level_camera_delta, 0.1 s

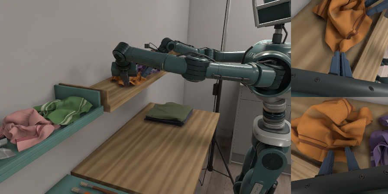R -6 331 1287, -62 78 -12, -17 1 98, 28. L -87 317 1101, 2 78 63, 100 1 -4, 3. Base. Camera 1509, 0 33 94, 100 -1 0

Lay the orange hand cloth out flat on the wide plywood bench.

R500502500 L500500500500500500499
